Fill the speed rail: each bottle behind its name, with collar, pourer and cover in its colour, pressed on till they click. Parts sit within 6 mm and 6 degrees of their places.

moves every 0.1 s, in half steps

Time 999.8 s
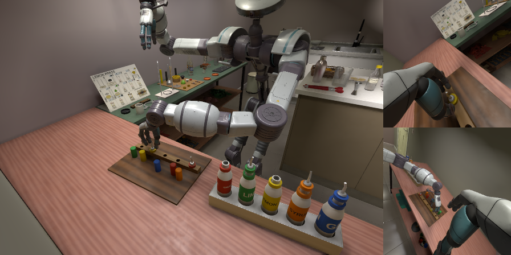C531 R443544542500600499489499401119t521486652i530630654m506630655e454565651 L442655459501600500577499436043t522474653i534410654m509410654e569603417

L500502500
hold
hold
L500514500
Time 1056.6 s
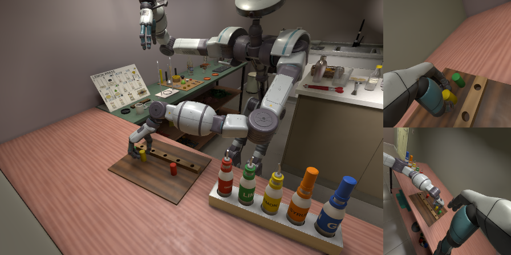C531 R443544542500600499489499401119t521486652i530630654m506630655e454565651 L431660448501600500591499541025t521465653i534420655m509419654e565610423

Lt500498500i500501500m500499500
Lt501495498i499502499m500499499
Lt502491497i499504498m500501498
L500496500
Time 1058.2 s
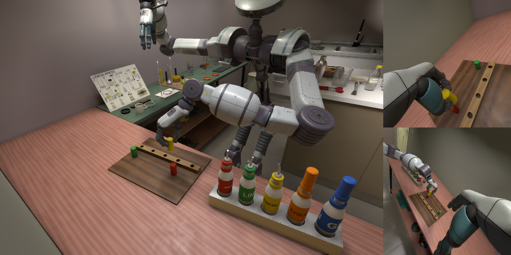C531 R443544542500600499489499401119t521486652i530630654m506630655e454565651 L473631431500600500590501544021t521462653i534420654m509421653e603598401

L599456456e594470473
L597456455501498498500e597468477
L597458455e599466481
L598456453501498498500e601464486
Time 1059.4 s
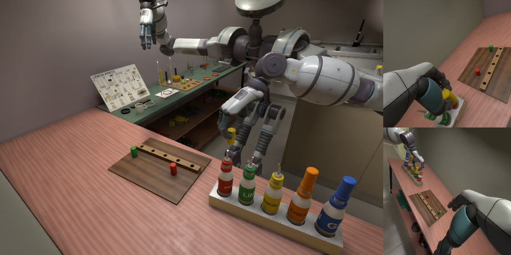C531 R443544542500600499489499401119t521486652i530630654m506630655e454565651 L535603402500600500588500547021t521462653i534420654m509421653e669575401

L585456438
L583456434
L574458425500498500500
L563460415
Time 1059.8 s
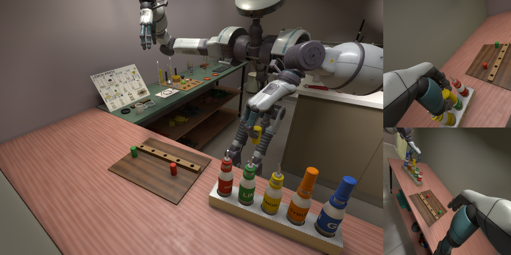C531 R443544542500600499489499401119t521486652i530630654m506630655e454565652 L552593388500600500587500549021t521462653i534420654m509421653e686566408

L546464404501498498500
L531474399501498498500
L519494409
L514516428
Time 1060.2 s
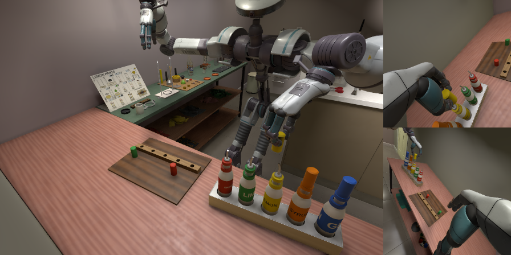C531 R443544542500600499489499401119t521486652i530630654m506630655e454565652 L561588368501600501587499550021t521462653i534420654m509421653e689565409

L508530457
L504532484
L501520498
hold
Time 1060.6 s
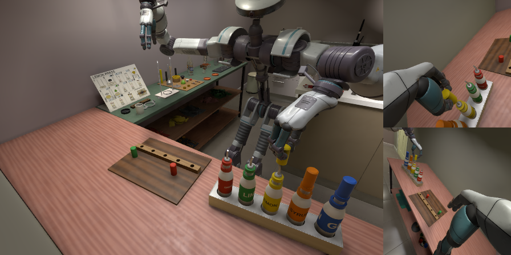C531 R443544542500600499489499401119t521486652i530630654m506630655e454565651 L562594362501600501587499550021t521462653i534420654m509421653e689565410

hold
hold
L500506500499498502500
L502512501
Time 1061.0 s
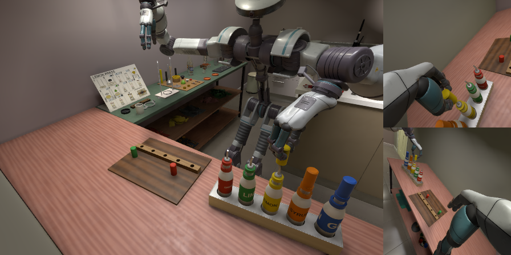C531 R443544542500600499489499401119t521486652i530630654m506630655e454565651 L562594362500600500586500550021t521462653i534420654m509421653e690565410

L504526502499500502500
L502540501
L500550500
L498548499
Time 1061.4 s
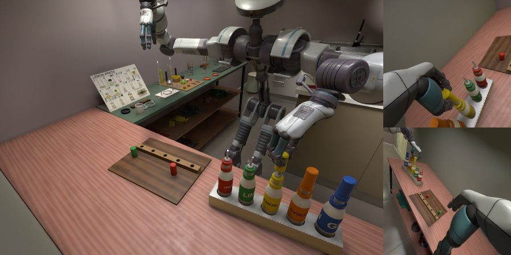C531 R443544542500600499489499401119t521486652i530630654m506630655e454565651 L562602362500600500587500550021t521462653i534420654m509421653e692565411

L498540499
L500528500t503491498m500503499
L502514501
hold
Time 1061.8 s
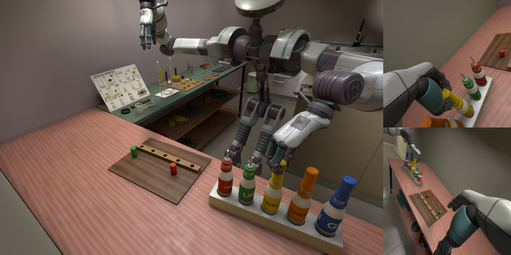C531 R443544542500600499489499401119t521486652i530630654m506630655e454565651 L562608362500600500586501550021t521462653i534420654m509422653e693565412

L500504500
hold
L498506499t503487497i499509498m499505499
L500518500t504475491i498515496m499511496
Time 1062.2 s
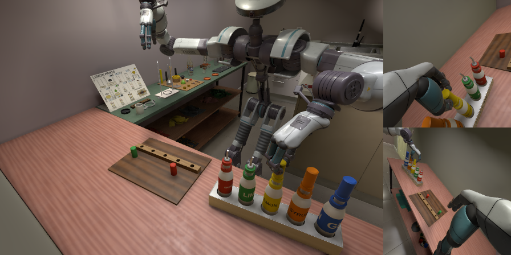C531 R443544542500600499489499401119t521486652i530630654m506630655e454565651 L562608362500600499586501550020t521462653i534421654m509422653e693565412

L500530500t506464485i497520493m499516493
L501538498t506463485i497520493
L501544498t504463485m499515494
L499546497
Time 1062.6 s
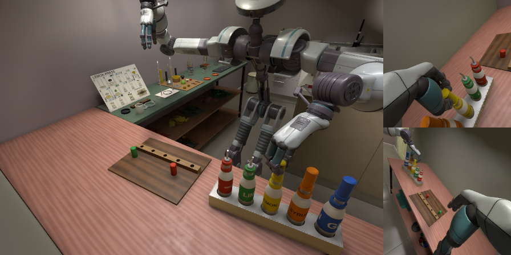C531 R443544543500600499489499401119t521486652i530630654m506630655e454565652 L562609363498600498586502550018t522461652i534422654m509423652e693565412

L499542497
L500526496502500501500
L502508496500500504500
L501498498
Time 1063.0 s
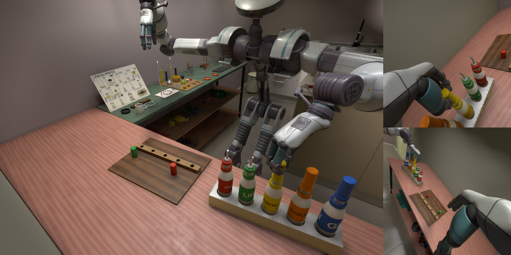C531 R443544543500600499489499401119t521486652i530630654m506630655e454565652 L562608363497600498586504551018t520460652i535422654m508423653e695564413

L498492499
L498492499500502500500
Lm500517492
hold
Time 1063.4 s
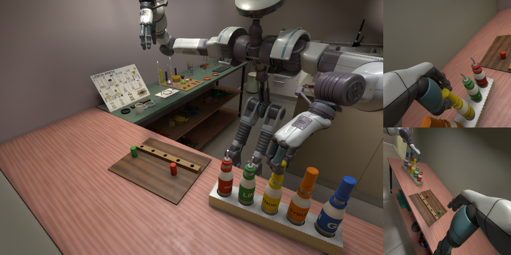C531 R443544542500600499489499401119t521486652i530630654m506630655e454565651 L562608362496600498586504550018t520460652i535421654m508422654e695564413

hold
L500498500
hold
L501500503
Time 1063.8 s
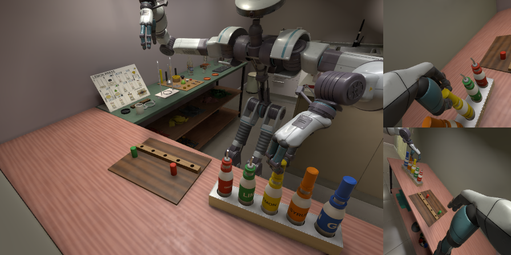C531 R443544542500600499489499401119t521486652i530630654m506630655e454565651 L562607362496600498587504550018t520460652i535422654m509422654e695564413

L502502505497500501500
L502504505
L503506504
hold
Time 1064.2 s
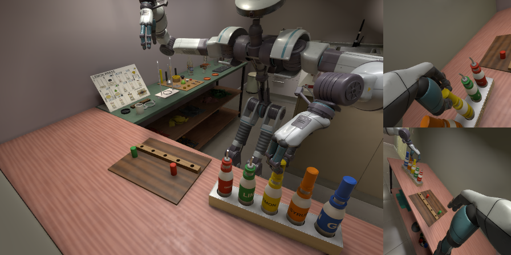C531 R443544542500600499489499401119t521486652i530630654m506630655e454565651 L563608363496600497587505550018t520460652i535422654m509422654e695564413

hold
Lt506470488i497517494m499515493
Lt505475491i497514496m499512495
L500502500t504481494i498511497m500509496
Lt501493498i499504499m500503499
Lt499500500i500500499m501500500
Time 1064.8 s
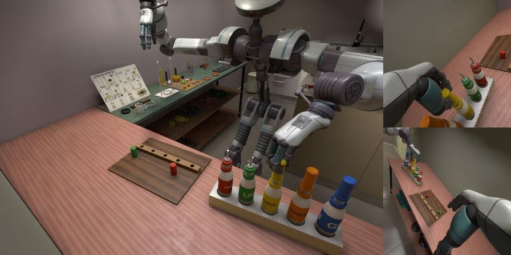C531 R443544542500600499489499401119t521486652i530630654m506630655e454565651 L563608363496600497587505550020t520461652i535421655m509422654e696564413

Lm500499500
Lt500500499i500499500
Lt500500499i500499500m500499499
Lt500502500i500497500m500497500
Lt501508500i499493500m500493500
Lt501510501i499491500m500490501
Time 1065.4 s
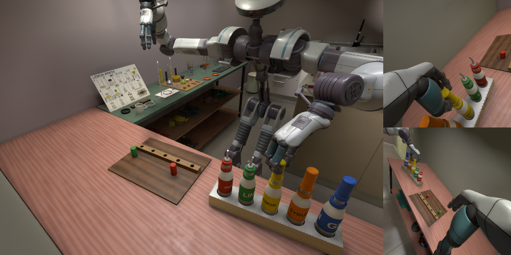C531 R443544542500600499489499401119t521486652i530630654m506630655e454565651 L563608363496600497587505550027t520465652i535417654m509417654e696564413

Lt501507501i499495501m500493501
Lt501503501i499499501m500498501
Li500502500m500502500
L500496500m500502500
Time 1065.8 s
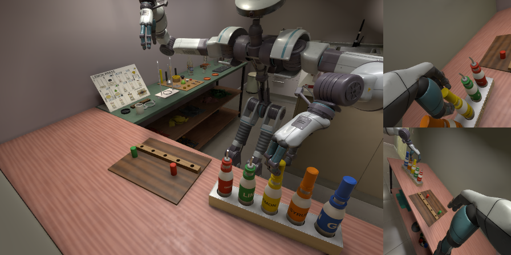C531 R443544542500600499489499401119t521486652i530630654m506630655e454565651 L563608363496600497587505550039t521472653i534412655m509412655e696564413

L500476500
L500452500
L494428504
L486414511
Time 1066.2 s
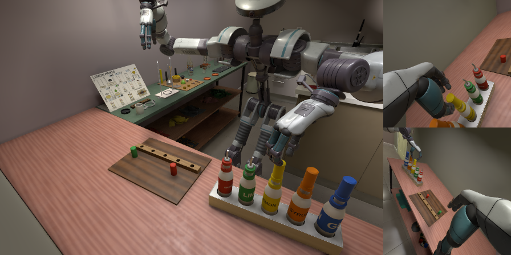C531 R443544542500600499489499401119t521486652i530630654m506630655e454565651 L562597364496600497586505550039t521472653i534413655m509412655e694564413

L465428525501504498500e459508475
L443456538501508498500
L422490548499510497500
L414514555499512497500
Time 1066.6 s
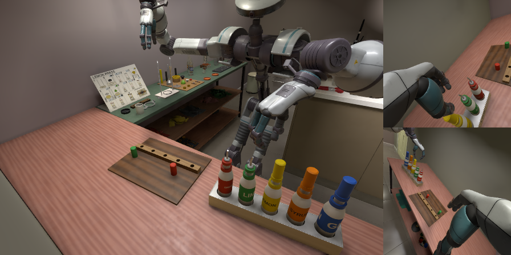C531 R443544542500600500489500401119t521486652i530630654m506630655e454565651 L549590372497600497589504545039t521472653i534413655m509412655e684567406

L409526560501514498500
L411528561500516500500
L411530561500516500500e421526474
L412530559500514500500
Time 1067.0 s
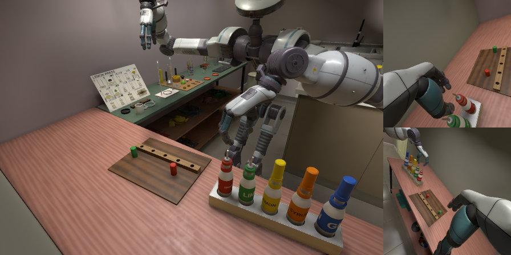C531 R443544542500600500489500401119t521486652i530630654m506630655e454565651 L530596384497600498594503535039t521472653i534413655m509412655e667574400

L412530559500514500500
L411530561500514500500
L411530561500514500500
L412530559500514500500e411524491
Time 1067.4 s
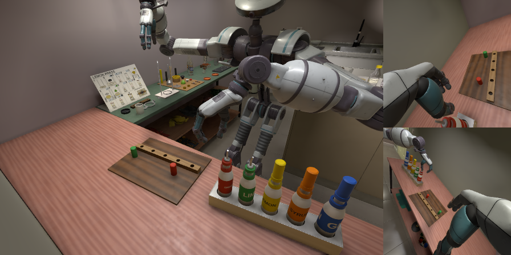C531 R443544542500600500489500401119t521486652i530630654m506630655e454565651 L510602397498600498597502525039t521472653i534413655m509412655e648581396

L412530559500514500500e409522494
L412528559500516500500e407522498
L411532561500516500500e407524502
L410530558500514500500
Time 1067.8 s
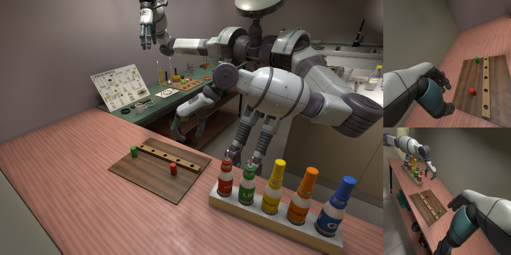C531 R443544542500600500489500401119t521486652i530630654m506630655e454565651 L491609409499600499599501514039t521472653i534413655m509412655e628585395

L412530559500514500500
L412528559500514500500
L412530559500514500500
L412528559500514500500e410514522
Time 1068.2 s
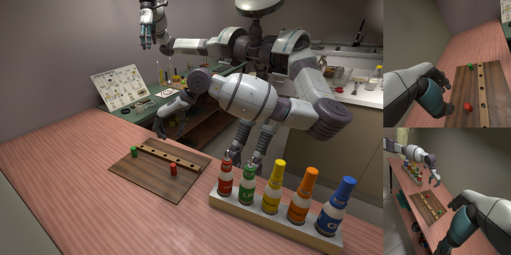C531 R443544542500600500489500401119t521486652i530630654m506630655e454565651 L472615421500600499600500503039t521472653i534413655m509412655e608590398

L412530559500514500500e411512525
L412528559499514502500e411512529
L414532560500514500500e413516535
L412530559499514502500e414512537
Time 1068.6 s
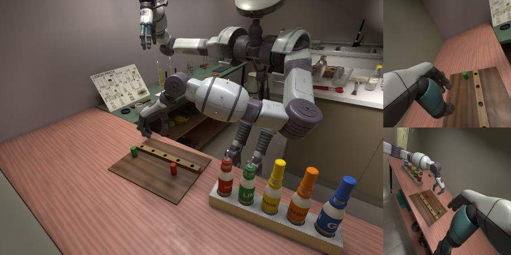C531 R443544542500600500489500401119t521486652i530630654m506630655e454565651 L456620432500600499600499494039t521472653i534413655m509412655e588593404

L412530559499514502500e412510541
L412532559500514500500e414510546
L410530558500514500500e414506551
L412532559499514502500e417506554
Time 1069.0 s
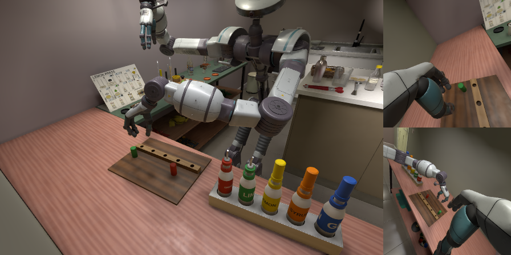C531 R443544542500600500489500401119t521486652i530630654m506630655e454565651 L434628445501600499598499482039t521472653i534413655m509412655e569594413

L418544557499514502500e423512555
L425554552502512501500
L441570537502508501500
L459578524
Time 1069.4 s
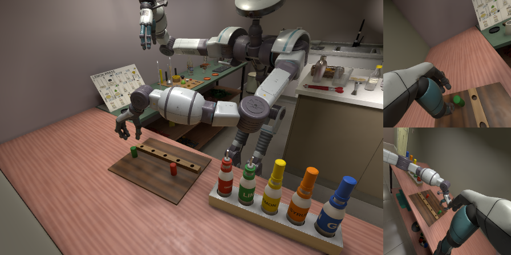C531 R443544542500600500489500401119t521486652i530630654m506630655e454565651 L420638455502600500597499475039t521472653i534413655m509412655e554597425

L481568511
L495548502
L501522498
L502510501499500502500
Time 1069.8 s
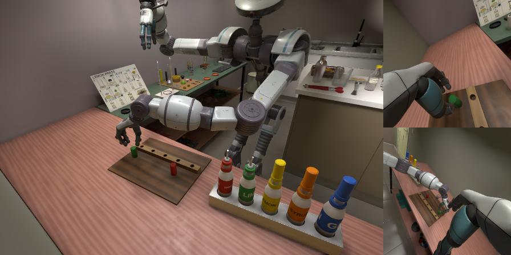C531 R443544542500600499489499401119t521486652i530630654m506630655e454565651 L418649456501600500597499475039t521472653i534413655m509412655e553603428

hold
L500500500
L500502500
L502514501
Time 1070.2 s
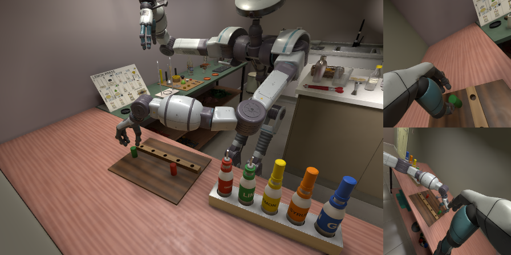C531 R443544542500600499489499401119t521486652i530630654m506630655e454565651 L418649456500600500597500475039t521472653i534413655m509412655e553603428

L504528502
L502536501e504510502
L500538500
L498536499
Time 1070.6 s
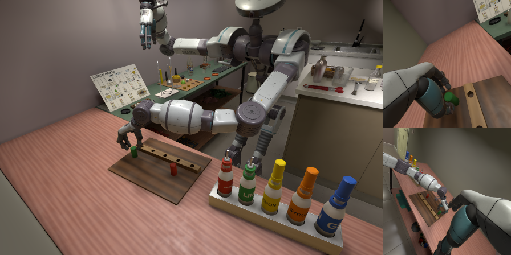C531 R443544542500600499489499401119t521486652i530630654m506630655e454565651 L418657456500600500597499475039t521472653i534413655m509412655e553605429

L500534500
L500518500
hold
hold
hold
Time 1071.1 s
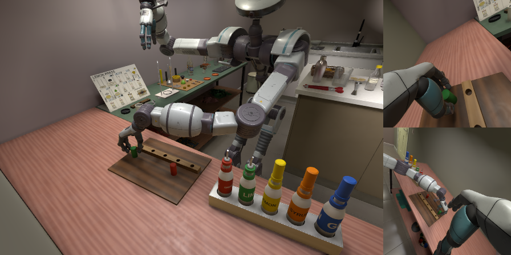C531 R443544542500600499489499401119t521486652i530630654m506630655e454565651 L418660456500600500597499475039t521472653i534413655m509412655e554607430

hold
Lt500496500i499503500m500504500
Lt500493500i499507500m500507500
Lt500490500i500510500m500510500
Lt500489500i500510500
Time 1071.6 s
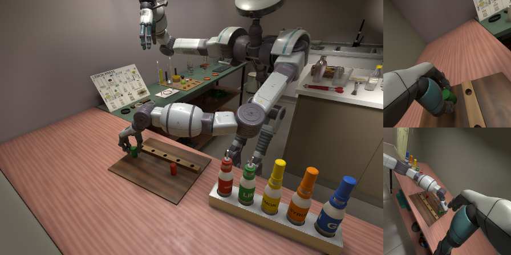C531 R443544542500600499489499401119t521486652i530630654m506630655e454565651 L418660456500600500597499475026t521466653i533419655m509419655e554607430

Lt500497499i500501499m500502499
Lt501494498i499501499m500502499
Lt501489496i499503498m500504497
Lt501490497m500504498
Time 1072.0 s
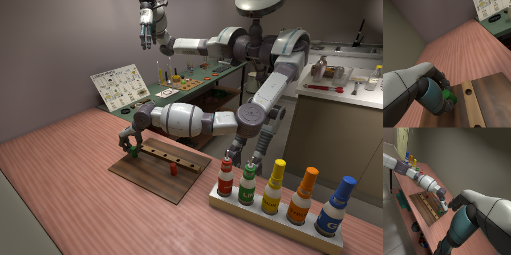C531 R443544542500600499489499401119t521486652i530630654m506630655e454565651 L418660456500600500597499475021t522462653i533420654m509421654e554607430

L500488500t501490498i499506499m500506498
L500464500
L509436496
L523416489
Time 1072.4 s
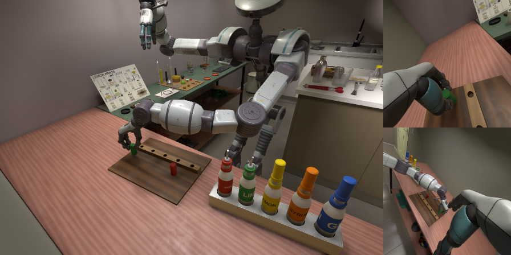C531 R443544542500600499489499401119t521486652i530630654m506630655e454565651 L418653456500600499597500475021t522462653i533421655m509422654e554605428

L545414478500496500500e534464454
L565420465501490498500e553468444
L578436456501486498500e568478440
L587452452501486498500e576488442
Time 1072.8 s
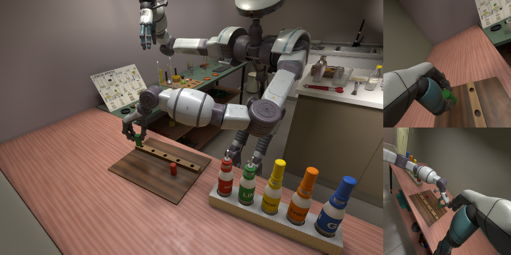C531 R443544542500600499489499401119t521486652i530630654m506630655e454565651 L431637450500600499598500481021t522462653i533421655m509422654e565599417

L591458449501486498500e582488445
L592460450501486498500e586488449
L592460450501484498500e586486454
L593462448501484498500e586484458
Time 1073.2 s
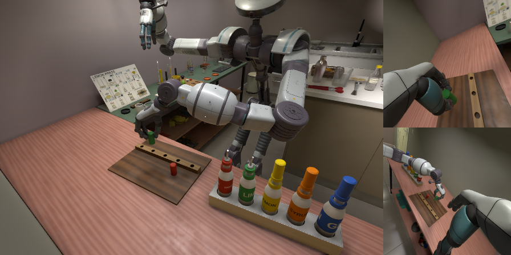C531 R443544542500600499489499401119t521486652i530630654m506630655e454565651 L448629441500600499599500490021t522462653i533421655m509422654e583596407

L591462448501484498500e587484461
L591462448501486498500e587482465
L591464448501486498500e588480468
L591460448501484498500
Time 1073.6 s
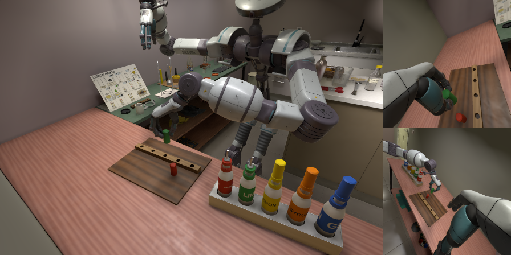C531 R443544542500600499489499401119t521486652i530630654m506630655e454565651 L470619429500600499600501502021t522462653i533421655m509422654e602593399

L591462448502484496500
L591460448501484498500t500490497m500504498
L591462448501484498500
L591462448501486498500e591470488
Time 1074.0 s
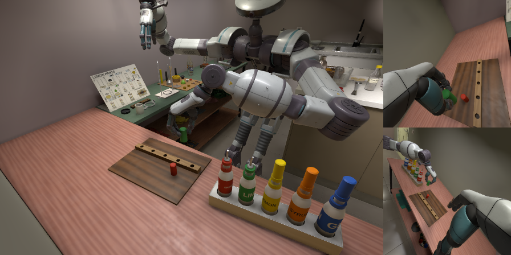C531 R443544542500600499489499401119t521486652i530630654m506630655e454565651 L489611419500600499599500514021t522462653i533421655m509422654e621588396

L591462445501486498500e592466490
L589462444501484498500e592466495
L588464446501484498500
L587460443501484498500
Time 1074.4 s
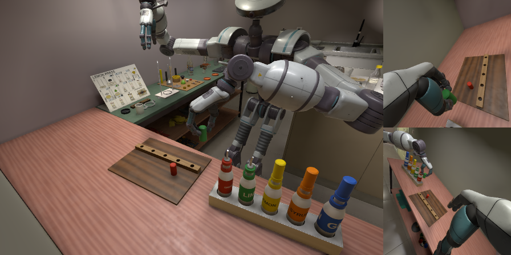C531 R443544542500600499489499401119t521486652i530630654m506630655e454565651 L508603408500600500597500525021t522462653i533421655m509421654e641581395

L585460442501486498500
L584460439501486498500
L582462436500484500500
L577462431498484499500e575466515
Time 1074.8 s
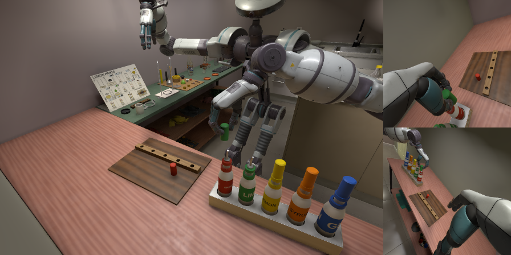C531 R443544542500600499489499401119t521486652i530630654m506630655e454565651 L527594395500600500593500536021t522462653i533421655m509421654e660576398

L569464425499484497500e560468515
L559466418501484498500
L547482421501488498500
L534506432500492500500
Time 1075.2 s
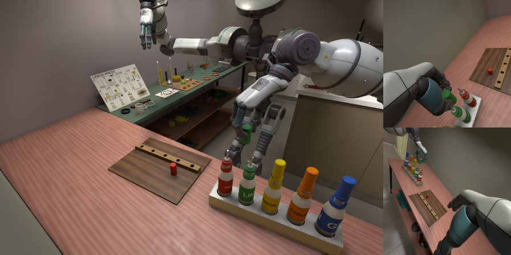C531 R443544542500600499489499401119t521486652i530630654m506630655e454565651 L540587379501600500589499545021t522462653i533421655m509421654e671570401

L521526454
L509534478
L503528495
hold
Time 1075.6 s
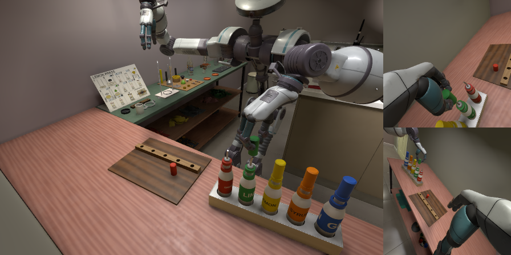C531 R443544542500600499489499401119t521486652i530630654m506630655e454565651 L543593373500600500588499547021t522462653i533421655m509421654e674571402

hold
L499500502
hold
L500504500502500501500
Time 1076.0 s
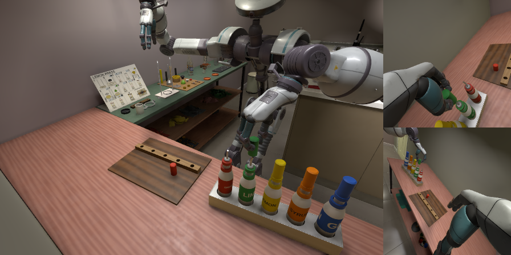C531 R443544542500600499489499401119t521486652i530630654m506630655e454565651 L543593373500600500588500547021t522462653i533421655m509421654e674571402

L502508501504498504500
L502520501
L502536501503500504500t499491498i500506498m500504499
L499548502
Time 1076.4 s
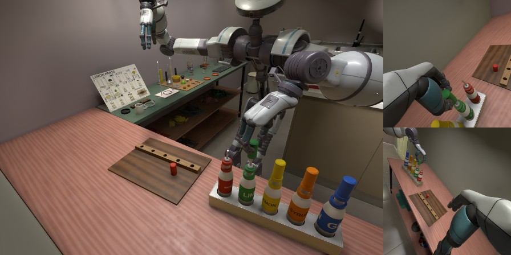C531 R443544542500600499489499401119t521486652i530630654m506630655e454565651 L543598373498600502588501547021t521462653i534421655m509421654e677571403

L500550500
L498542499
L500534500
L500522500
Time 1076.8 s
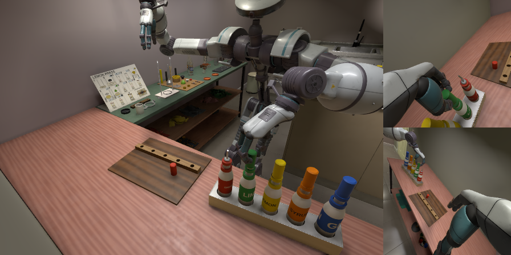C531 R443544542500600499489499401119t521486652i530630654m506630655e454565651 L543607373498600503588501547021t520463653i534422654m509421654e678573404

Lt502490498i499504499
L500504500
hold
hold
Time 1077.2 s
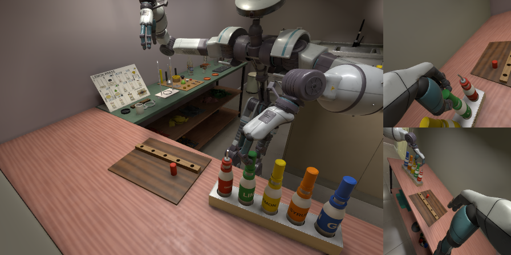C531 R443544542500600499489499401119t521486652i530630654m506630655e454565651 L543608373498600502588501547020t520462653i534422654m509421654e679573404

L500518500t503481494i498509497m499509497
L500532500t504468488i497516495m499515494
L500540500t505463485i497518494m499517493
L498546499t505463485m499518493
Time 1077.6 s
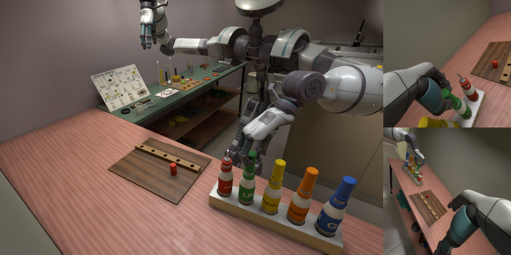C531 R443544543500600499489499401119t521486652i530630654m506630655e454565651 L543609374497600502588502547018t520460652i534422654m509422653e679573405

L499546497
L499542497m499518493
L499524497500500500500t506464485e510492503
L498506499498500504500e513490505
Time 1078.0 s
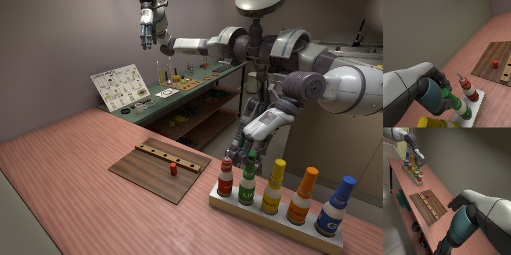C531 R443544543500600499489499401119t521486652i530630654m506630655e454565651 L543609374496600501588504547018t520460652i534422654m508422653e680572405

L500496500
L500490500
L500490500
Lt504467487i497517494m500516493
